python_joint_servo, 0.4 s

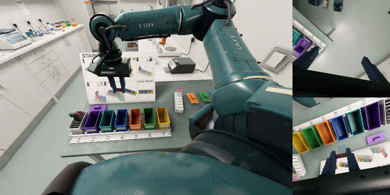R joints 117 37 -104 107 -68 86 -77, 416 -130 209, -1 1 -100, 59 81 0, 25. L joints -24 130 47 119 129 -86 52, 346 233 282, 0 0 -100, 0 100 0, 110. Torso joints 447. Base. Head -34 45. Camera 97 -46 468, 59 -40 -70, -57 -82 0
right.servo_j([2.048, 0.646, -1.815, 1.869, -1.181, 1.508, -1.344])
right.gripper.move(0.025)
left.servo_j([-0.415, 2.262, 0.824, 2.074, 2.252, -1.503, 0.902])
left.gripper.move(0.110)
torso.move(0.447)
base.move(0.000, 0.000, 0.000)
head.move(-0.601, 0.778)

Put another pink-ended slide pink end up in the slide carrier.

right.servo_j([2.038, 0.314, -1.770, 1.585, -1.121, 1.515, -1.342])
right.gripper.move(0.022)
left.servo_j([-0.415, 2.261, 0.824, 2.075, 2.251, -1.503, 0.901])
